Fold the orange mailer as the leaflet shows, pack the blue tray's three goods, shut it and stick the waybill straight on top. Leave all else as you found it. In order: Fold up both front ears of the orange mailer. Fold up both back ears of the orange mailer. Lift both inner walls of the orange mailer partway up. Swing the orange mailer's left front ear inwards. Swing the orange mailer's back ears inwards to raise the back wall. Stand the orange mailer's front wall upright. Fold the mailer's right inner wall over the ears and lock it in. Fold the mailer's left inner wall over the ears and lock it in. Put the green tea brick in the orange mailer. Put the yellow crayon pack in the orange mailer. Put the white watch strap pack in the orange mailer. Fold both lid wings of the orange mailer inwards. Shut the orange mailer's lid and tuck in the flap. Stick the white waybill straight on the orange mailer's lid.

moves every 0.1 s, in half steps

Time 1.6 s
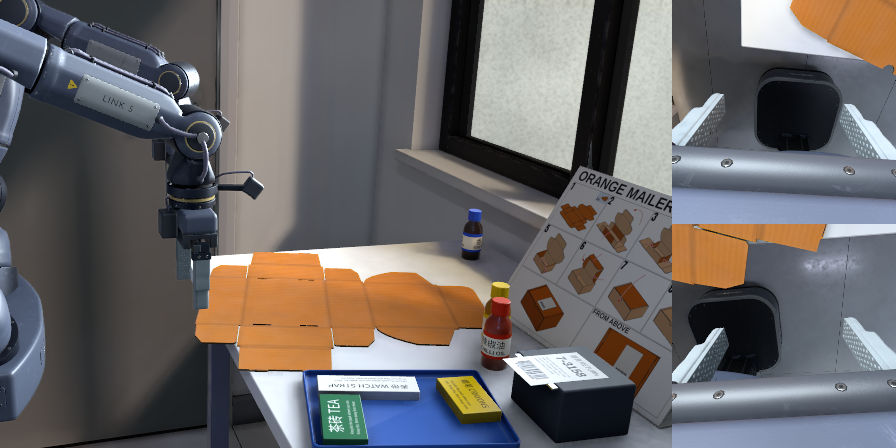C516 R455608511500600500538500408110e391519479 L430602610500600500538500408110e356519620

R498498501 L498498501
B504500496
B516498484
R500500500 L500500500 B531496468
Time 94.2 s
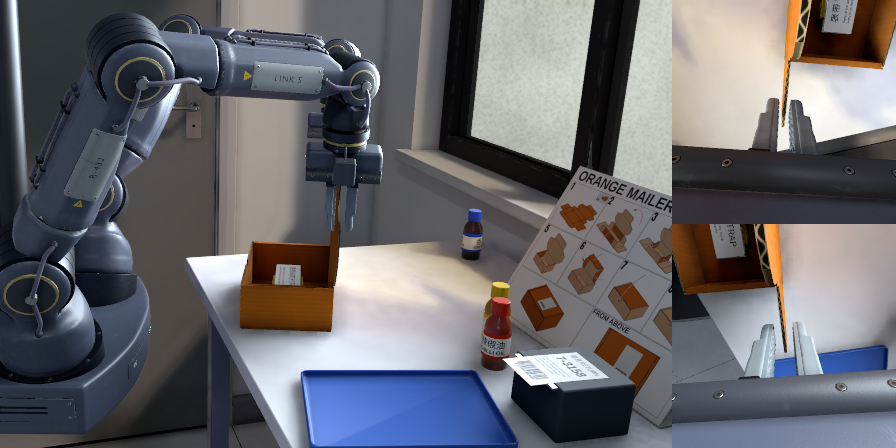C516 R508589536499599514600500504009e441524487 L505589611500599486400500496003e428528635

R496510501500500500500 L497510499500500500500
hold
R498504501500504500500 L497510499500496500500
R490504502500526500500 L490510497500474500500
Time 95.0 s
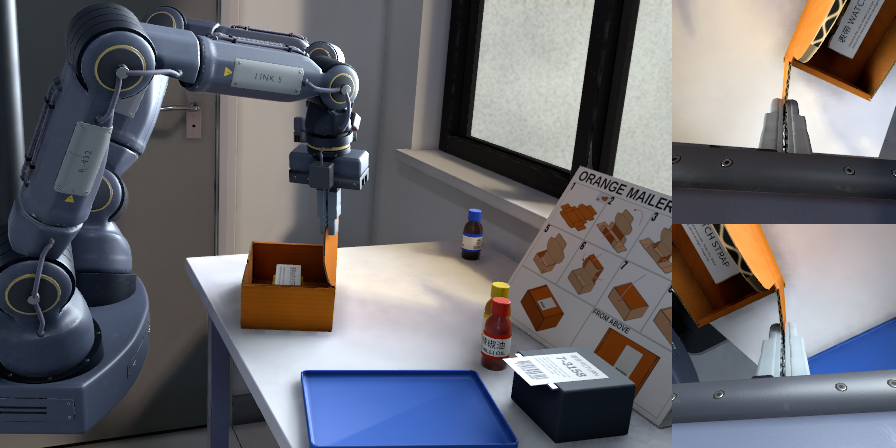C516 R503590537506599514594499466002e435521487 L500589610508599487409502459002e420524634

R473506512501566497500 L475512484499434498500
R473506514503564497500 L476512481499436496500
R472506517503564497500 L476512481499434496500
R473506519502564495500 L477512479499434496500
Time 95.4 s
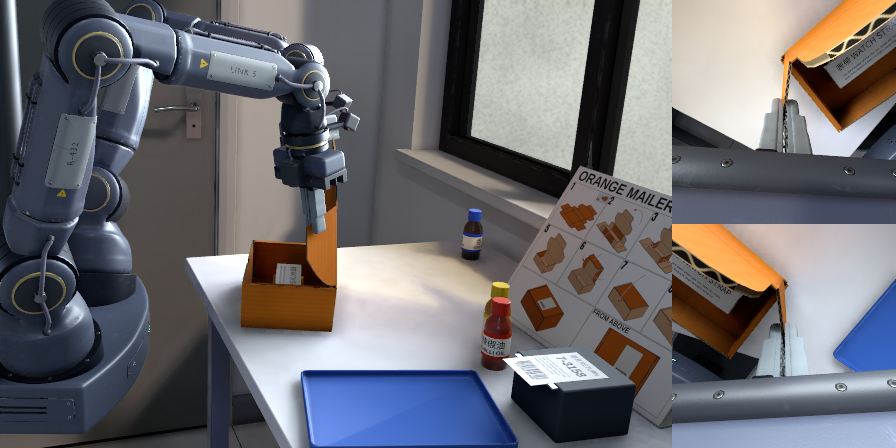C516 R499590539515598511573497431002e428519487 L496589607516598490432504427002e411521632

R476506522504564494500 L479512478496434495500
R479508523506564493500 L481514477495434493500
R481508522506562493500 L485514476495436493500
R481508524508562493500 L487514477493436492500
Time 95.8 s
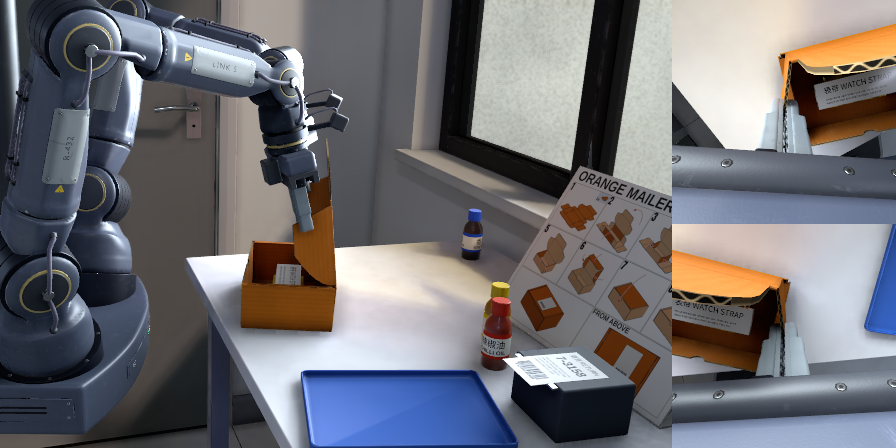C516 R494591544525597505530497405002e424517489 L492590602525597498477503403002e405519630

R481512522508560488500 L485518478491440488500
R469524514509538471500 L472530487494462472500
R455540504505516456500 L458544496498484456500
R449550495500498449500 L450554504505502449500
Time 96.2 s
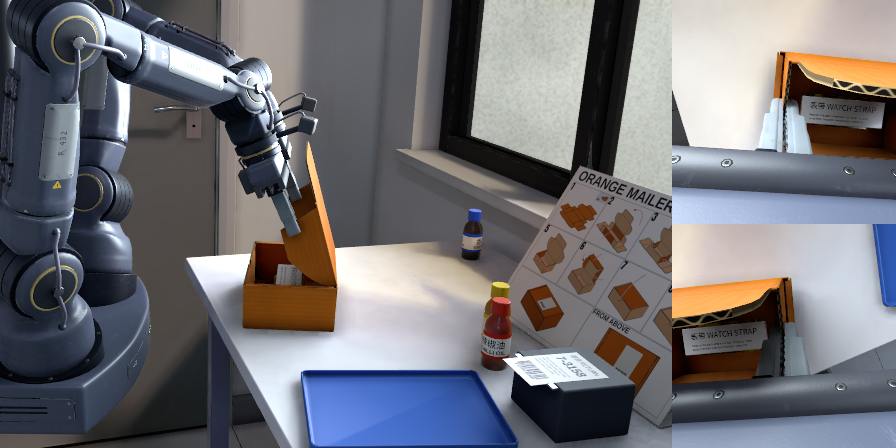C516 R489595547546589501502500400002e417516488 L487594599546589502505500400002e393518630

R457550493496490455512 L458554507509508454500
R473536495497490474500 L474540503505506473500
L490522502502502493500
R497508499500500504500
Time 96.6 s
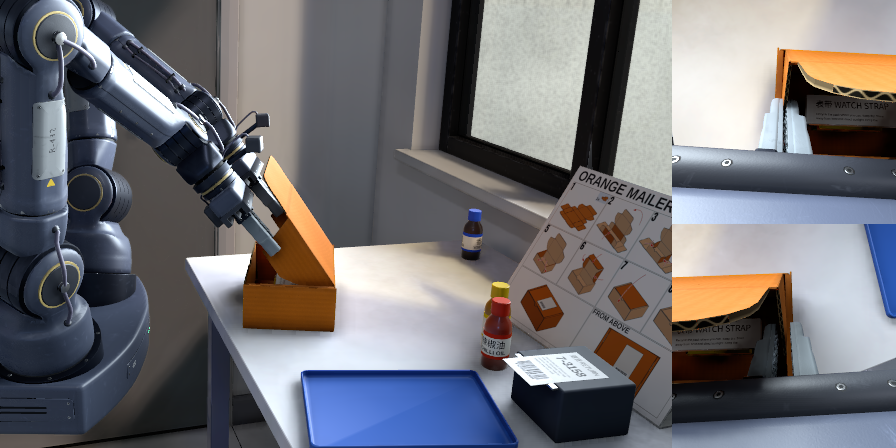C516 R483602546566575503508497400014e413515486 L481601599567575502500503400002e382519631

R496496500
R474472499
R454442498501500502505
R446424505499502509500
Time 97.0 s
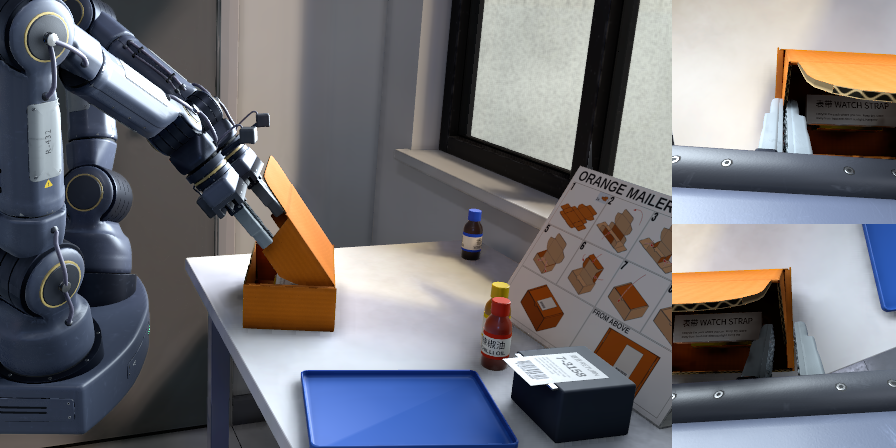C516 R478596546565576503507498400019e410516482 L481601599566575502500503400002e382519631

R449418512499502520510
R458416526500504534500
R468412533502504544507
R484418542500504547500
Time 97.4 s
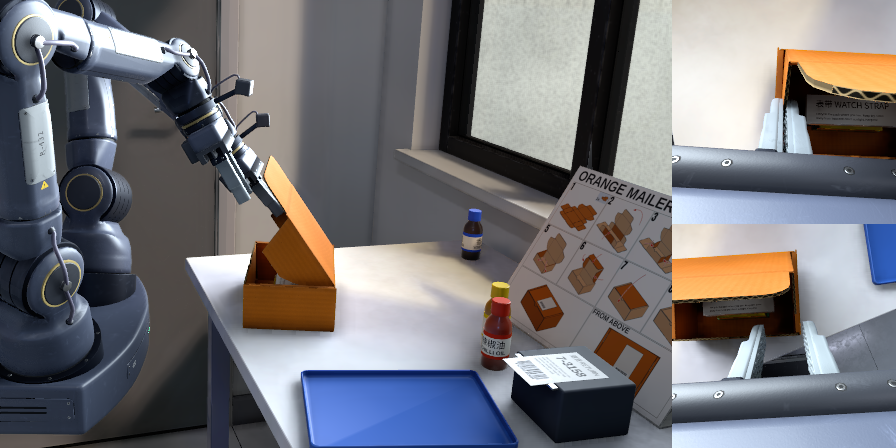C516 R469579550547588502505499400036e408516480 L481601599566575502500503400002e382519631

R503428544500504540500
R533450543499502526500
R552474536e533496560
R543492523
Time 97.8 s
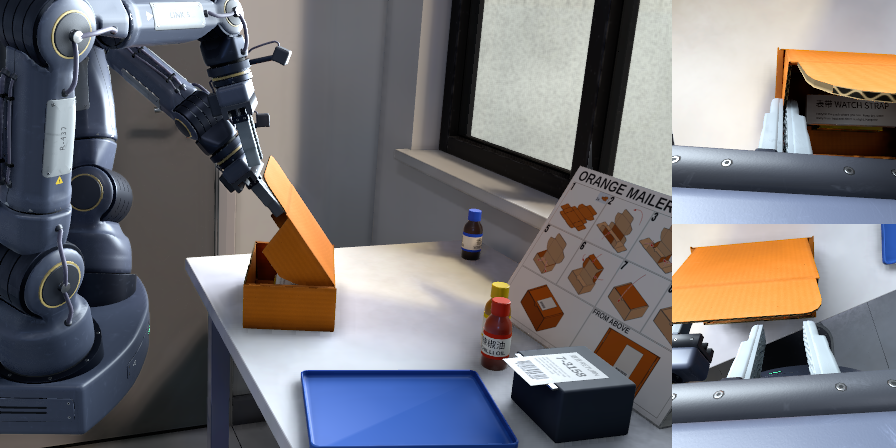C516 R474568559529596501504500400036e416515492 L481601599566575502500503400002e382519631

hold
hold
R501500497
R502502499
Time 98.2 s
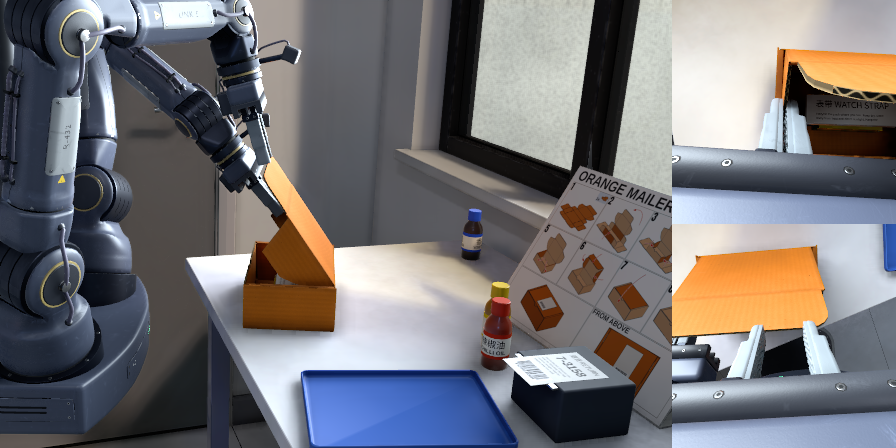C516 R476568560529596501504500400036e417515494 L481601599566575502500503400002e382519631

R500516500500502500500
R498532501 L500510500500498506512
R494534500
R489528500 L497506503502500506510
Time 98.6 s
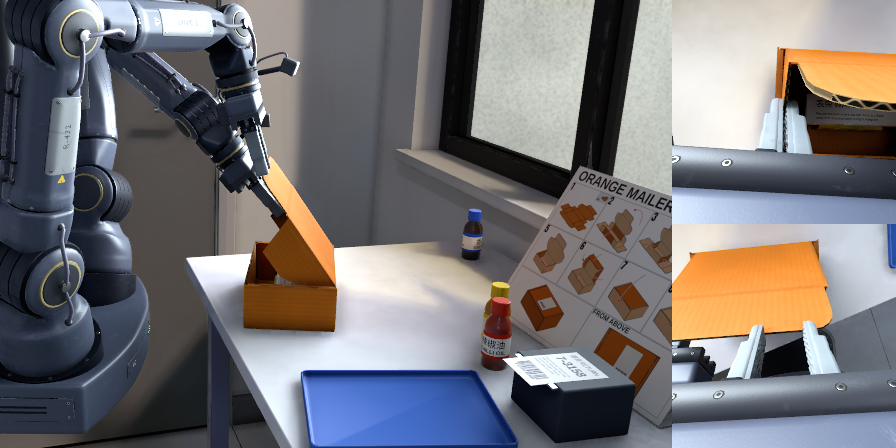C516 R475573560529596501503500400036e417515494 L481601599566575502500503400002e382519631

R491518499 L485484516504504511500
L474464533506510517503
L483464558512520527500
L503484578518530536500
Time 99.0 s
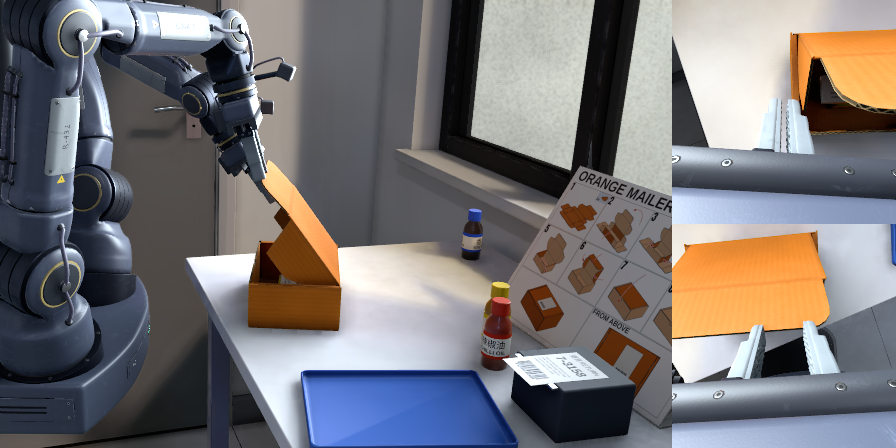C516 R475575560529596501503500400036e416515493 L478596608555583501490508401005e375521631

L526496565518542538500
L542500538514550533495
L553500517513556529500
L558498508512558526500
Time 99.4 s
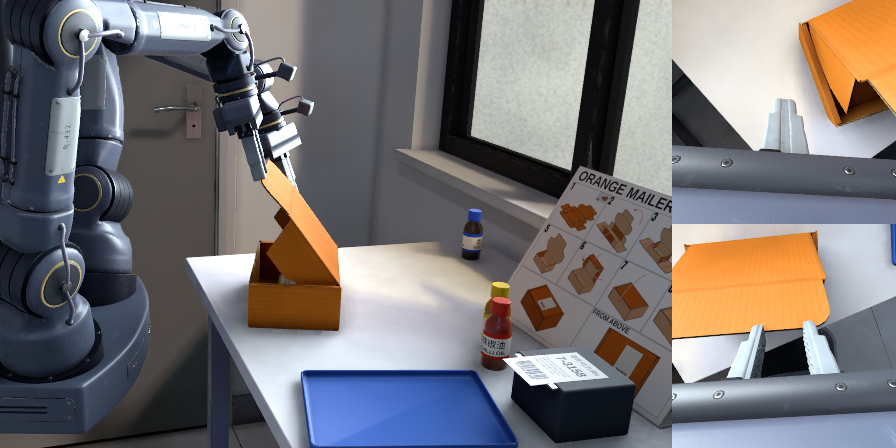C516 R475575560529596501503500400036e416515493 L487596616534594494454511412000e390518631

R499502498 L559500499512558526500
L557502492509556524500
L560510473508558521500
L564520455506558515500
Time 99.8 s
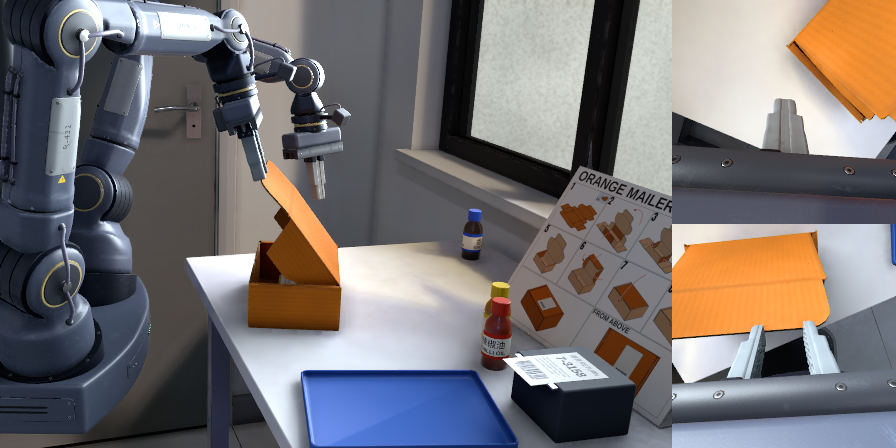C516 R475575560529596501503500400036e416515493 L499597613514599490421505439000e413520628

L564530431502556510500
L559536416498554507500
L553538408498554507500
L544540407498552505500
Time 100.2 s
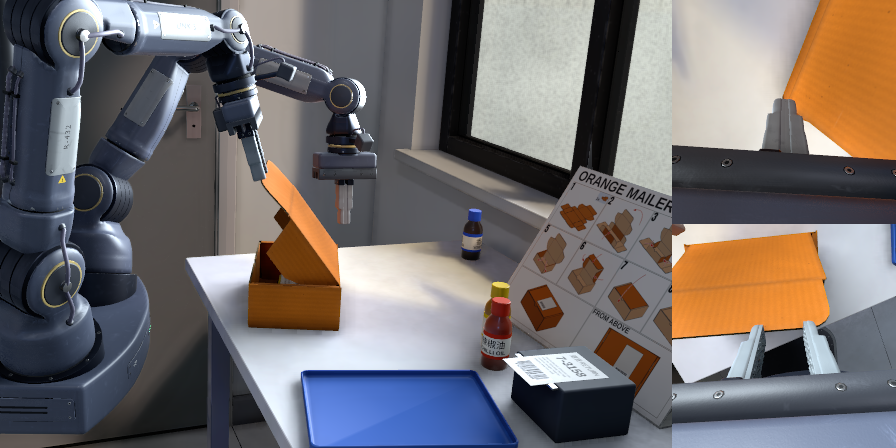C516 R475575560529596501503500400036e416515493 L511605596503599487403499474000e434527623

L530544403496540501500
L516546400497526497500
L505546398496518495500
L497546401497516497500
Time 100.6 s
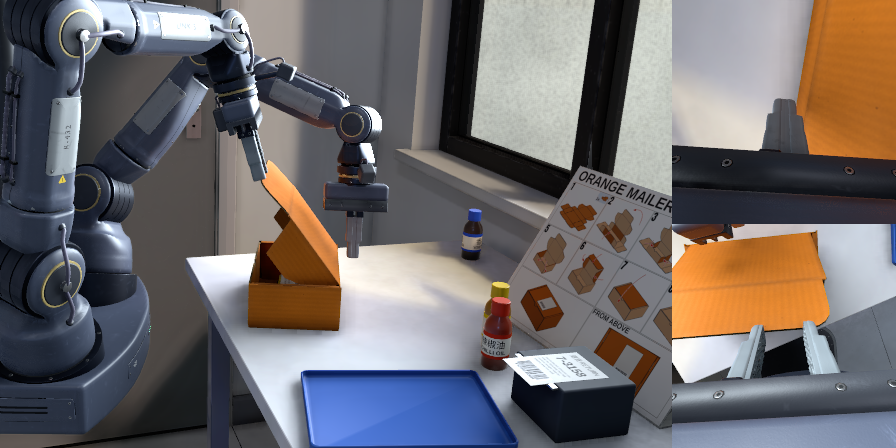C516 R475575560529596501503500400036e416515493 L515615575501599484400500493000e445532616

L486542422497510497500
L477532449497504499500
L481516477
hold
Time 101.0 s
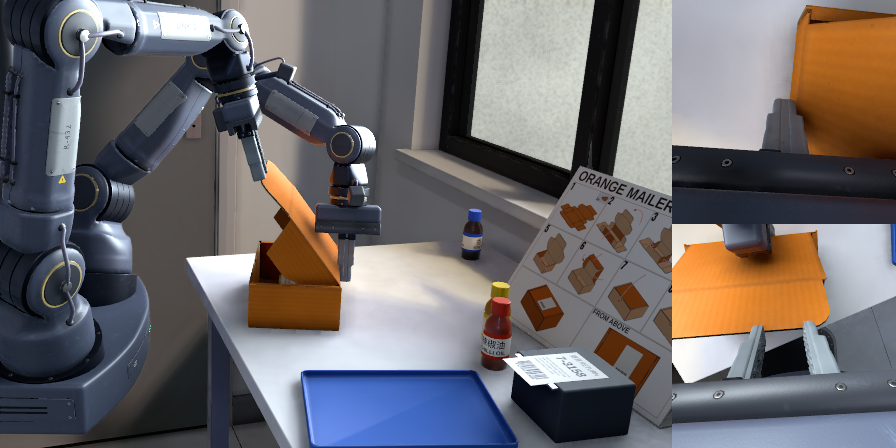C516 R475575560529596501503500400036e416515493 L512620566501598483400500497000e448534612

L497500499
hold
R500504500 L498500501
R501512502501500497500 L503506503500502500500
R500522504500500496500 L508512505
R491532503499502492500 L506512504
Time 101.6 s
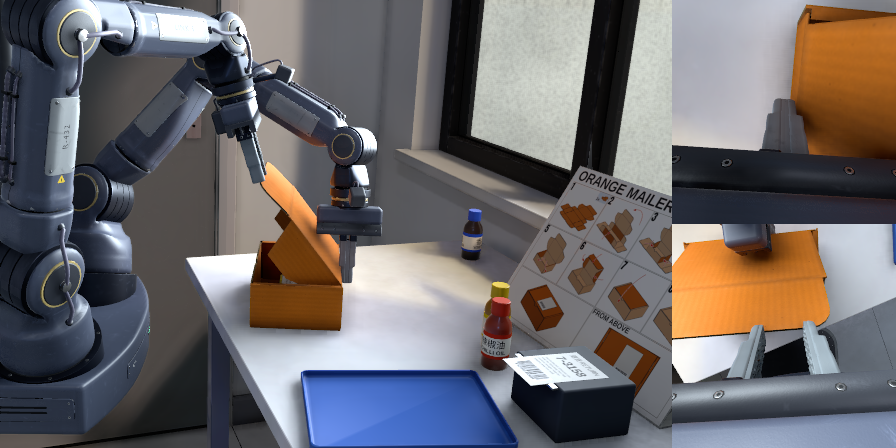C516 R474576560530595501503500400036e416515493 L512621566501598482400501497000e449535612

R484540502500500489500 L501510502
R481548501501500487500
R485552499501500485500 L496510501
R492556501500500483500
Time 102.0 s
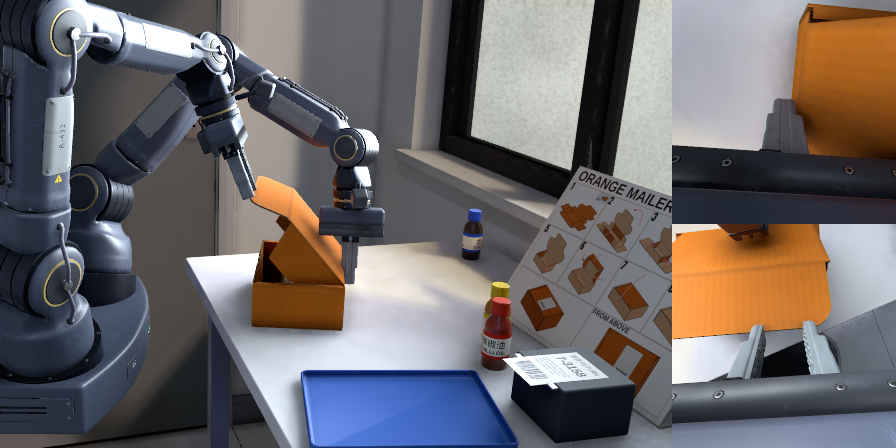C516 R470584561538592501503500400036e414515491 L513622566501598482400501497000e449535612

R498556501500500483500 L494512502
R504558500501500487500 L496514501
R509560501501500491500 L496518500
R513558500 L494520500
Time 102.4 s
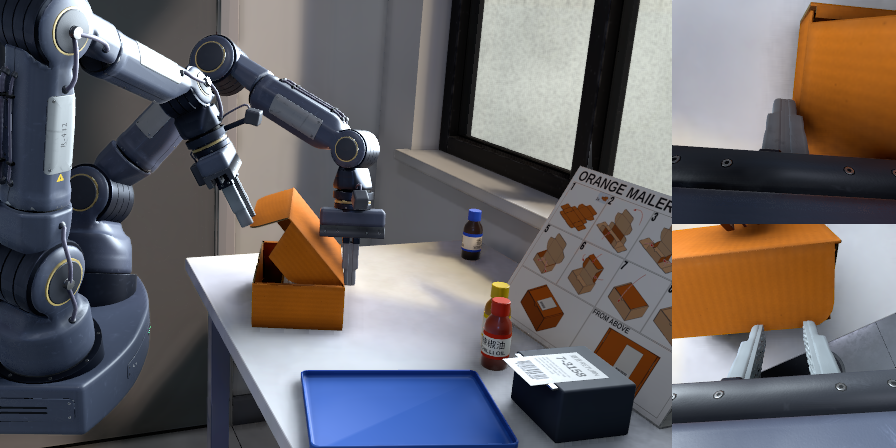C516 R470596561547589502503500400036e414514493 L514622567501598482400501497000e450535612

R515552501 L492522501
R515546501 L494524500
R517542500 L496528500
R513536500 L496528500
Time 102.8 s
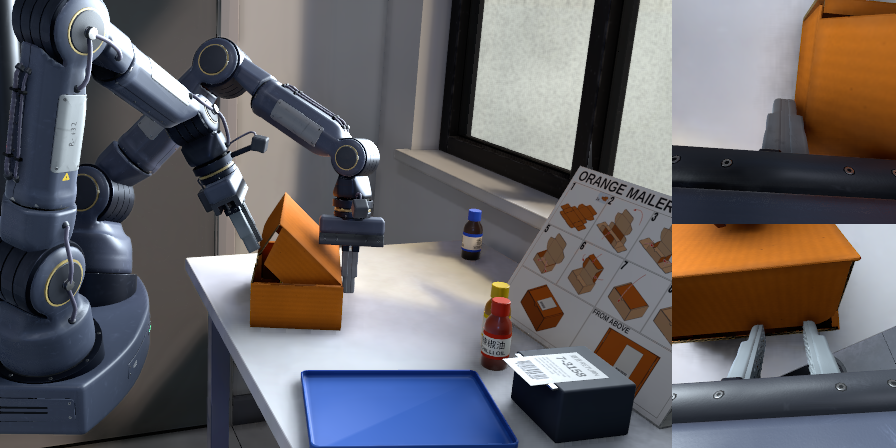C516 R474606561547588502503500400036e417515499 L513626567500598483400500497000e451537612

R506530500 L496526500
R497528499 L496526500
R496524500499500498500 L496524500
R492518501 L496524500
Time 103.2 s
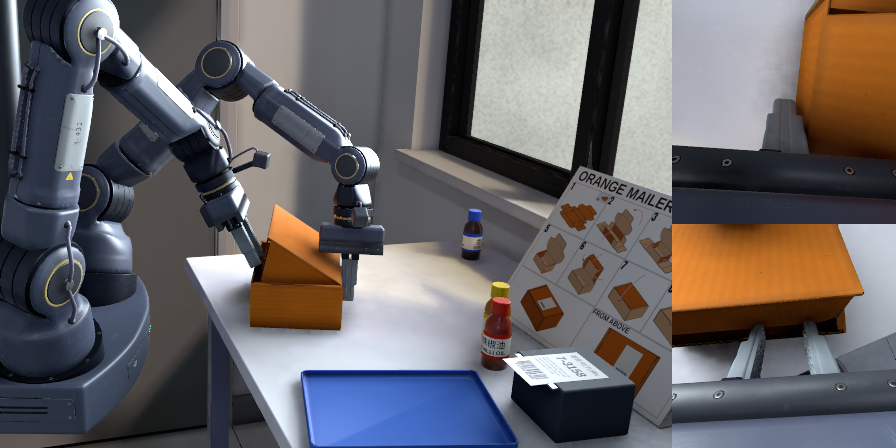C516 R474612561547588501503500400036e419515502 L513629567500598483400499497000e452538611

R489506500500500500495 L496524501500500496500
R487470500 L504516500500498483500
R491440499500500500494 L513506501501498470500
R520446501500500511500 L522498501501496461500
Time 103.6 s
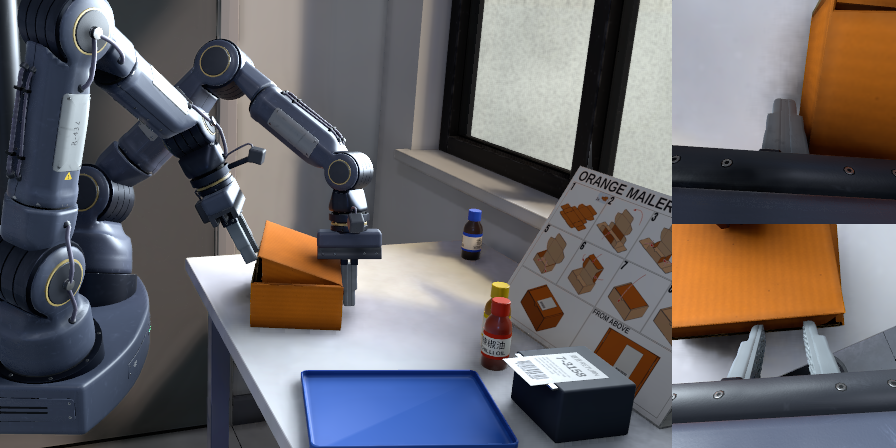C516 R472608561547588501503500400036e417515499 L515632567509598484400508496000e450536611

R546476502499500520500 L523496500499496462500
R541518502500500517500 L515498499499498475500
R515544501
R497548499
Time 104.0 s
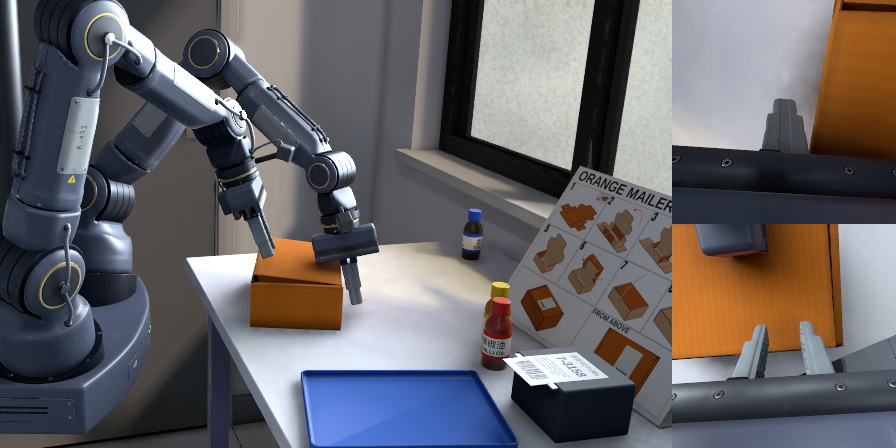C516 R479609561537593501503500400030e422516502 L518631567525595484403525495000e446533610

R496542500 L500502500499500496500
R496530500
R497524499 L500500500
R497512499
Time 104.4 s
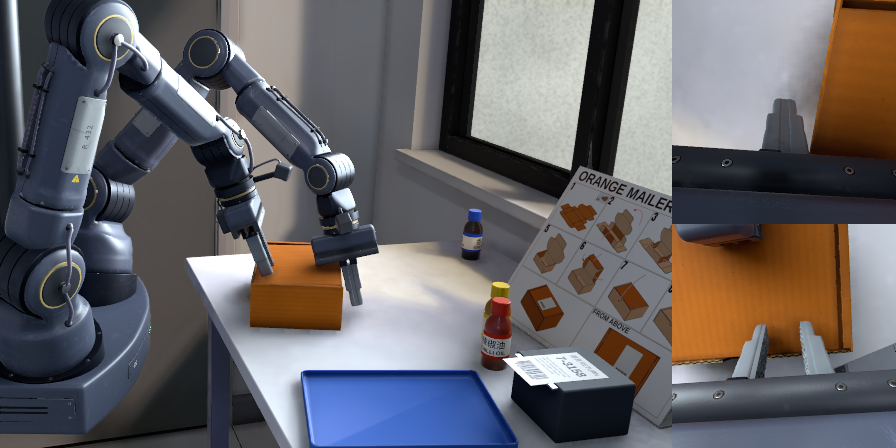C516 R479616561538592501503500400030e424516505 L518631567526595483403526495000e446532611

hold
hold
R491472488 L503468501505478513500
R484436474500500500506 L504436500508456527500
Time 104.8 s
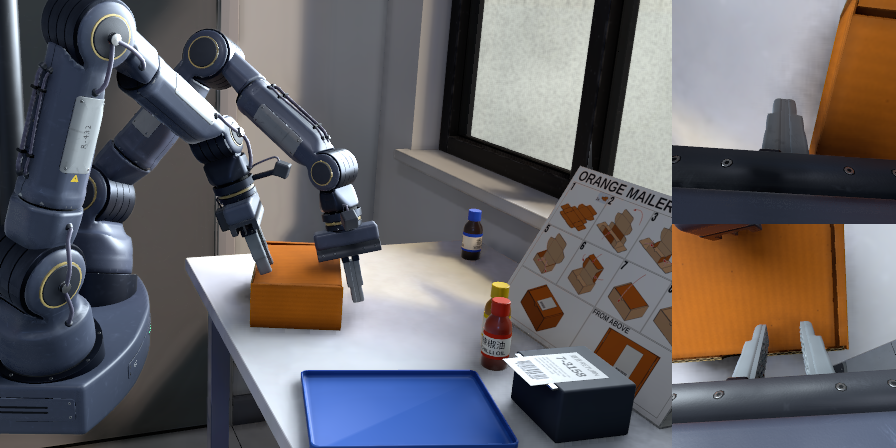C516 R478615560538593501503500400030e423516504 L518630567524596486403523491000e446532609

R483412453 L503414497511444534500
R483416436500500500510 L501420502511442534510
R486424428 L498436511509440529507
R486432435 L491454522508440522510
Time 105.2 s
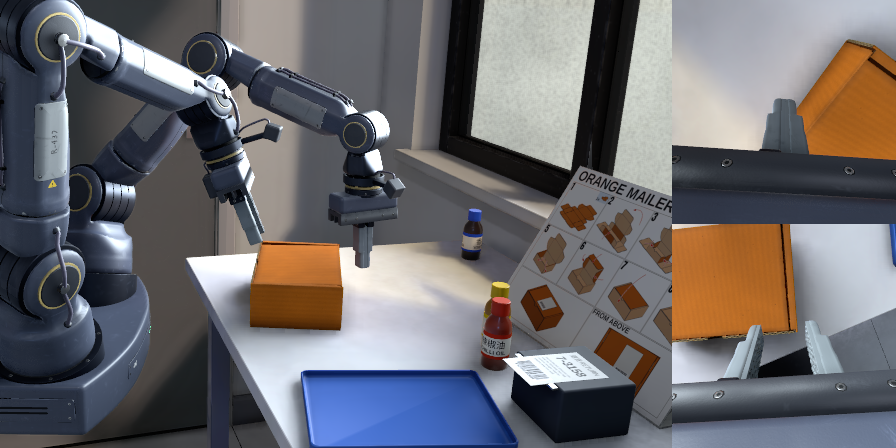C516 R475598548538592502503501400040e413515486 L519614568505600498412503453000e448533601

R489456459 L485470535506438515500
R494480483 L482482543503436507506
L481488552502434506500
R499500503 L479488553502432506506
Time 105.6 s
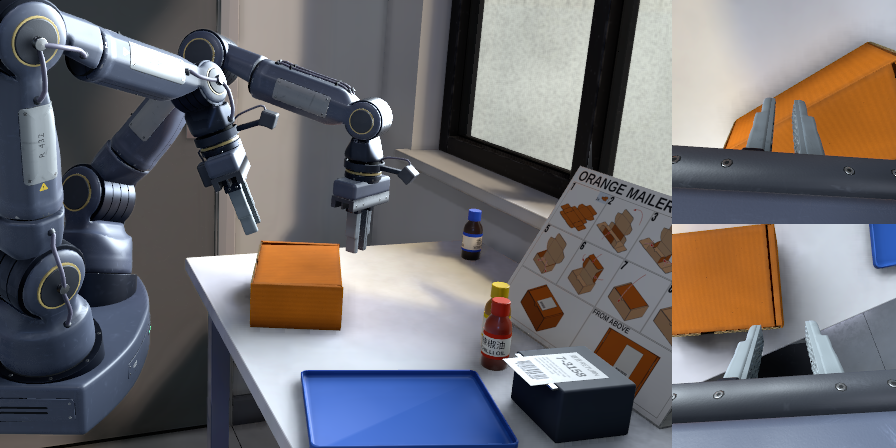C516 R474592543538593501503500400040e409516480 L516609577496600501446499416021e446532601

L478490551504434505500
L478490549504432505506
L479490548504434505500
L481490546501440504500
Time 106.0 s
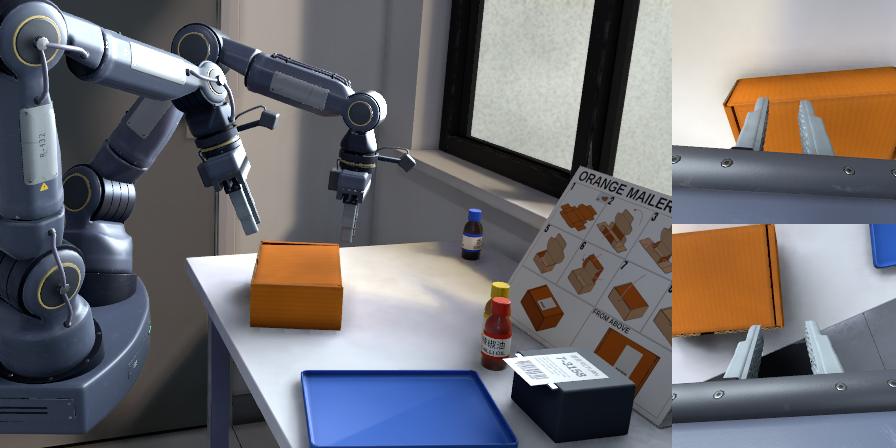C516 R474592543538593501503500400040e409516480 L512607587492600501491500400028e443529603

L488492530501462502500
L494496513501484502500
L498498501
hold
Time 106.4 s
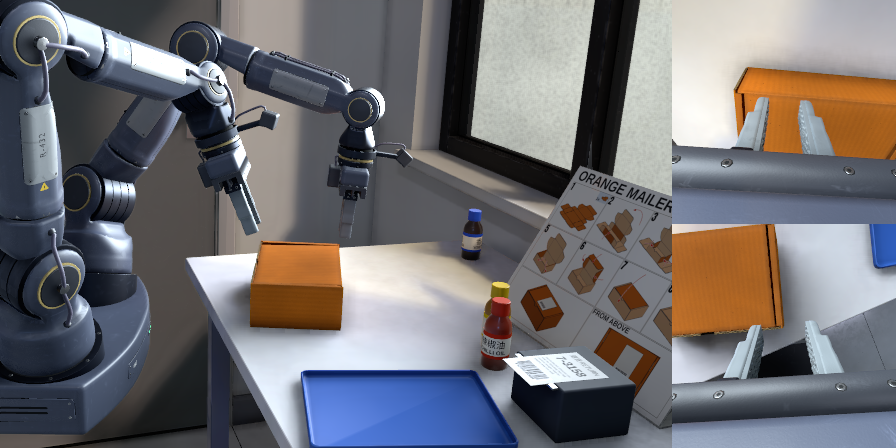C516 R474592543538593501503500400040e410516480 L511607590491600500503500400028e441528605

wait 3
R498498501
hold
hold
R498500501
hold
R502500499
R513498500501498497500
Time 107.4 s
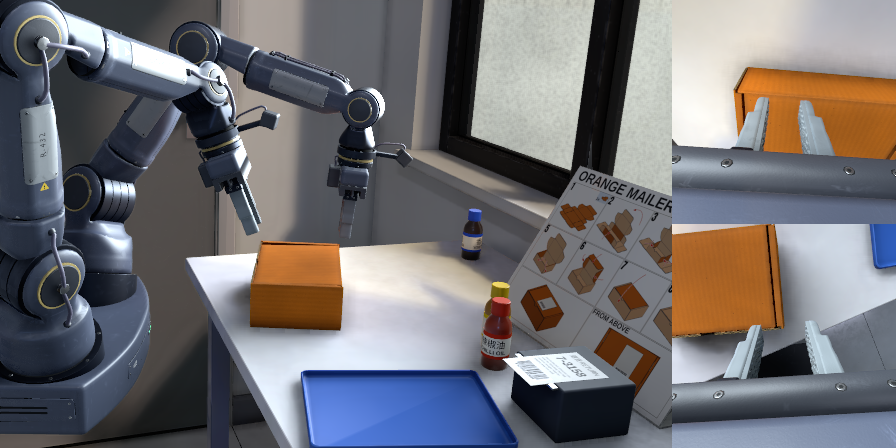C516 R475592543538592501503500400040e410516480 L511607590491600500503500400028e441528605

R536494499501494491500
R565492497501488485500
R595488490500484477500
R619484481498478471500
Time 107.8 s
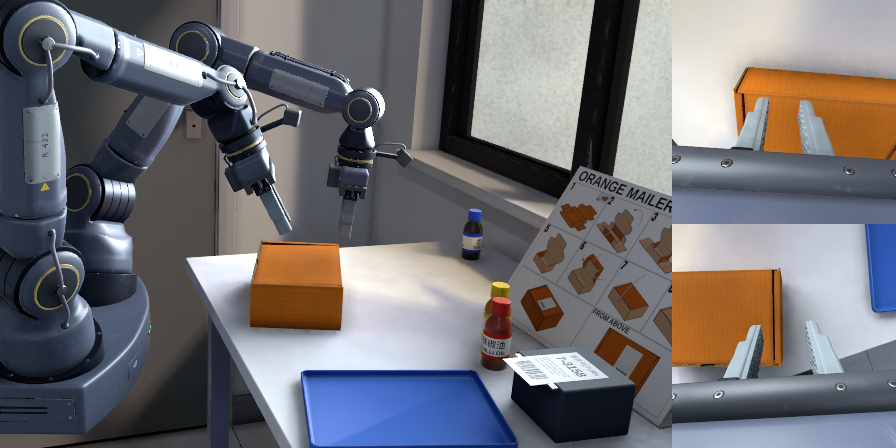C516 R487591543546589505510500401040e412516482 L511607590491600500503500400028e441528605

R640480469491472465500
R653476454485468459500
R660474436476466453500
R659472417469462450500
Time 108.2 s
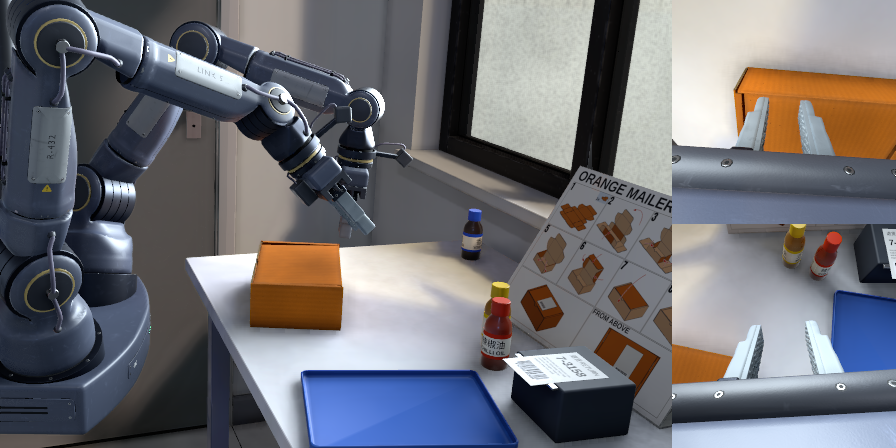C516 R522586532570571509532481407040e418516485 L511607590491600500503500400028e441528605

R652474403458458451500
R637480392450456452500
R621488383443456455500
R597496381439456461500
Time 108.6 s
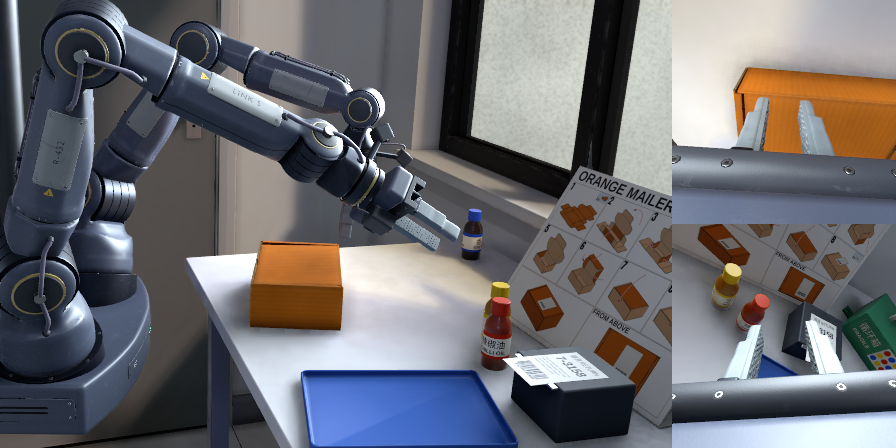C516 R549583510586550512545439434040e428519486 L511607590491600500503500400028e441528605

R575506385436456466500
R551516391438456472500
R533524400440458477500
R518528410447462483500
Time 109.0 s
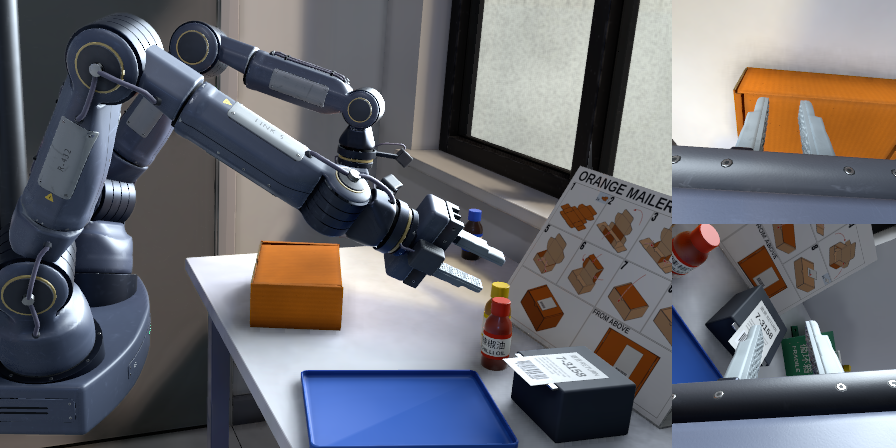C516 R559588488589541519545413481040e437523483 L511607590491600500503500400028e441528605

R505530428455468489500
R495528442465474492500
R493524458475480495500
R491518471484486497500
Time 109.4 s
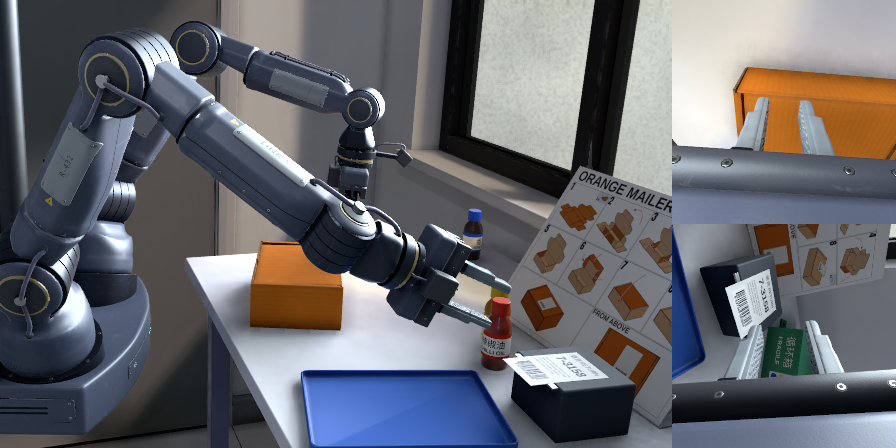C516 R558593478587542525541409507040e442527480 L511607590491600500503500400028e441528605

R495508487491492499500
hold
hold
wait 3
R497498503
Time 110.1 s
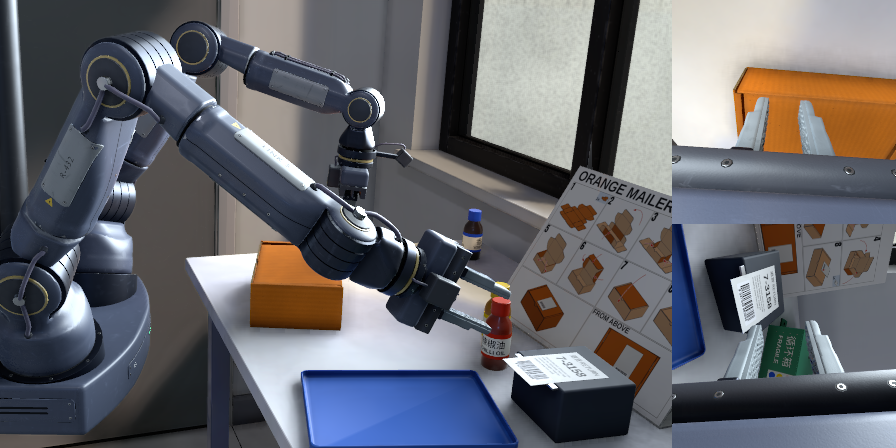C516 R558594476587543526541409512040e443527479 L511607590491600500503500400028e441528605

hold
hold
hold
R510526505
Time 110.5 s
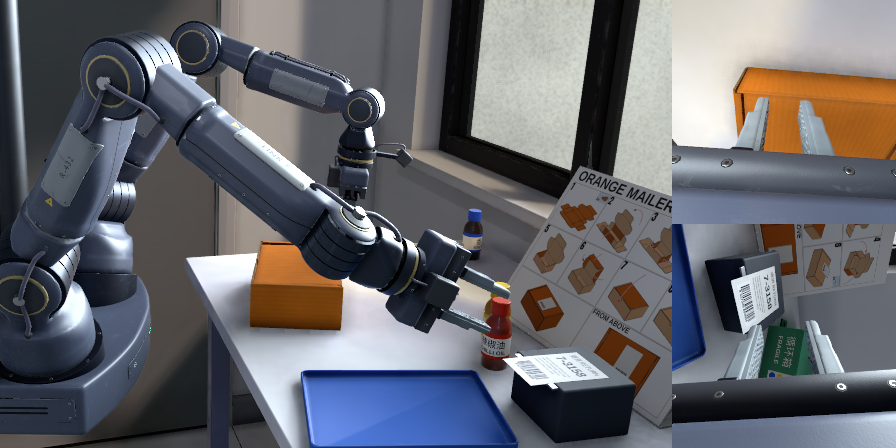C516 R558595476587543526541409512040e443527479 L511607590491600500503500400028e441528605

R520556508
R527576509
R526570507499502498496
R529558510
